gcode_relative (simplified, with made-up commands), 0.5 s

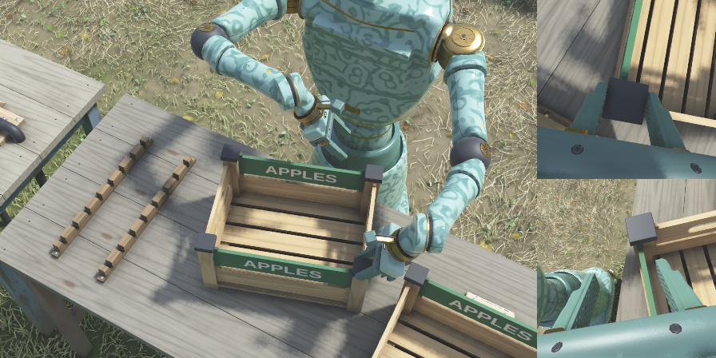R 429 87 273, -21 60 -77, 95 32 -1, 64. L 679 259 215, 17 -51 -85, -95 -31 -1, 42. Base. Camera 1374 426 1553, -49 -29 -82, -48 88 -2

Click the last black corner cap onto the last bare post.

T2 G91 G1 X0.3 Y0.1 Z8.0 A-0.2 B0.2 C-0.3 S42.0
